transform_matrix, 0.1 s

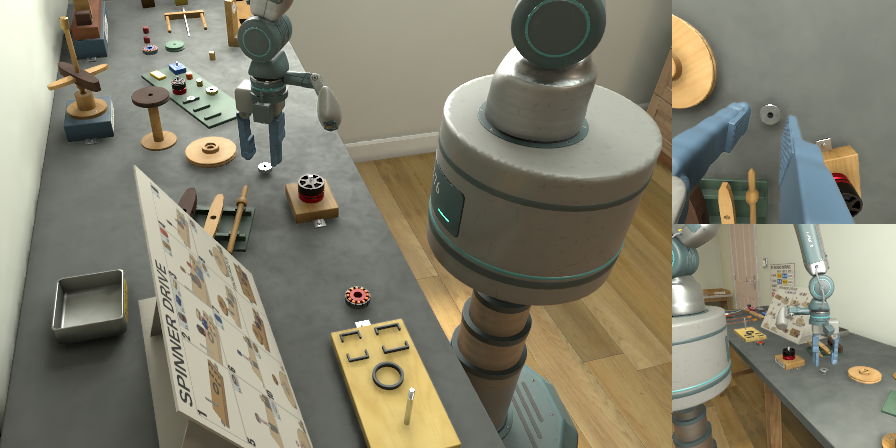R 438 -213 41, -1 0 -100, -90 43 1, 40. Base. Camera 501 797 704, -14 -76 -64, -99 17 2
matrix: -0.430 -0.903 -0.006 0.438 -0.903 0.430 0.001 -0.213 0.002 0.006 -1.000 0.041; gripper: 0.040
base: 0.000 0.000 0.000

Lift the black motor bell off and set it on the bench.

matrix: -0.474 -0.880 -0.007 0.421 -0.881 0.474 0.002 -0.188 0.001 0.008 -1.000 0.083; gripper: 0.062
